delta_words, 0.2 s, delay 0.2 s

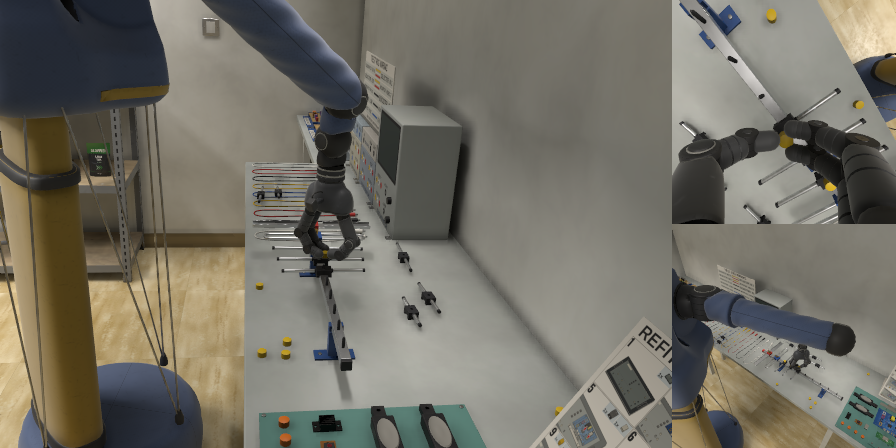R 9 556 1218, -1 100 -1, -84 0 54, 5, tips 0 -16 158, 15 9 160, -15 13 160. Base. Camera 676, 2 37 93, 100 -6 0

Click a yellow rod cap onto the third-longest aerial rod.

R left 2 down 4 tipaway 0 close 5t500504498i500499499m500496498 B500500500
